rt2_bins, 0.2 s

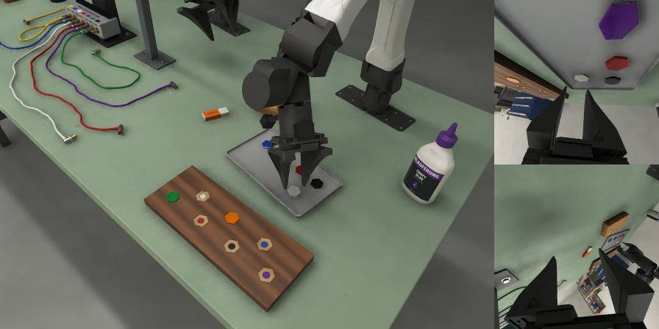R 228 -89 100, 26 60 -76, -39 78 48, 75. L 420 364 37, 30 53 -79, -88 48 -1, 34. Camera 783 636 545, -46 -52 -72, -75 66 2

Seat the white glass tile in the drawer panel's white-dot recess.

0 128 128 128 128 128 128 0 126 129 126 128 128 129 140
